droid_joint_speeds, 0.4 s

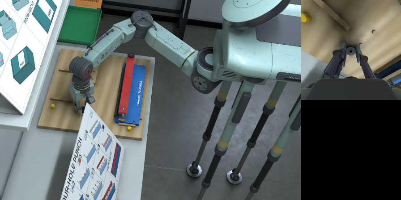R joints 35 102 -86 98 102 -92 113, 726 131 864, 0 0 -100, -76 -65 0, 26. Torso joints 597. Base. Camera 483 1234 2311, -2 -64 -77, -99 -9 10

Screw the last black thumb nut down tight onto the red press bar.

[0.00, 0.00, 0.00, 0.00, 0.00, 0.00, 0.00, 0.85, 0.000, 0.000, 0.000, 0.000]
